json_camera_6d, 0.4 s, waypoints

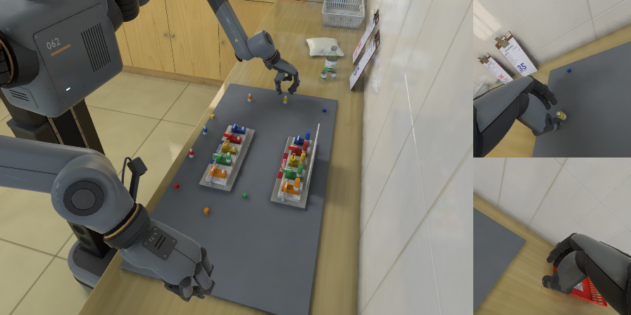R -83 194 527, 1 72 69, 93 25 -28, 28, tips 17 24 123, 25 68 125, 6 69 124, -13 40 67. L 190 -261 1270, 0 73 68, -97 16 -17, 28, tips 17 -25 124, 26 -69 124, 6 -69 124, -13 -40 67. Base. Camera 755, 0 -72 -69
{"right": {"position": [-0.083, 0.194, 0.527], "rotation": [0.373, -0.644, 0.668, 0.928, 0.251, -0.276], "gripper": 0.028, "thumb": [0.017, 0.024, 0.123], "index": [0.025, 0.068, 0.125], "middle": [0.006, 0.069, 0.124], "ring": [-0.013, 0.040, 0.067]}, "left": {"position": [0.190, -0.261, 1.270], "rotation": [0.235, 0.662, -0.711, -0.972, 0.163, -0.170], "gripper": 0.028, "thumb": [0.017, -0.025, 0.124], "index": [0.026, -0.069, 0.124], "middle": [0.006, -0.069, 0.124], "ring": [-0.013, -0.040, 0.067]}, "base": [0.000, 0.000, 0.000]}

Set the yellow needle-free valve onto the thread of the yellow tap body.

{"right": {"position": [-0.083, 0.195, 0.527], "rotation": [0.373, -0.644, 0.668, 0.928, 0.251, -0.276], "gripper": 0.028, "thumb": [0.017, 0.024, 0.123], "index": [0.025, 0.068, 0.125], "middle": [0.006, 0.069, 0.124], "ring": [-0.013, 0.040, 0.066]}, "left": {"position": [0.195, -0.245, 1.287], "rotation": [0.233, 0.664, -0.711, -0.972, 0.162, -0.168], "gripper": 0.028, "thumb": [0.017, -0.025, 0.124], "index": [0.026, -0.069, 0.124], "middle": [0.006, -0.069, 0.124], "ring": [-0.013, -0.040, 0.067]}, "base": [0.000, 0.000, 0.000]}
